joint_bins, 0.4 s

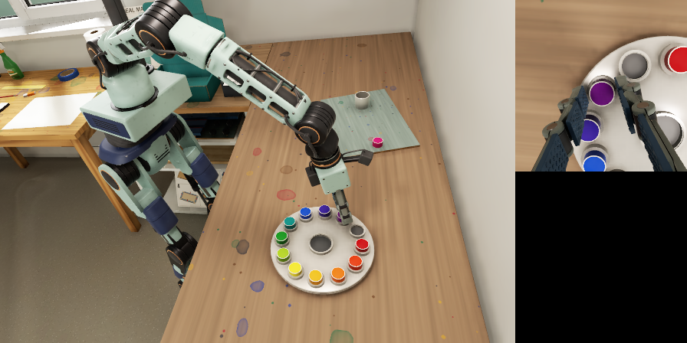R joints 15 65 20 65 -15 44 -36, 703 -11 53, 15 12 -98, 63 -77 1, 37. Torso joints 417. Base. Camera 928 -554 745, -49 56 -67, 83 52 -17

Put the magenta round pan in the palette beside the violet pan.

119 114 124 135 132 133 148 81 128 128 128 128
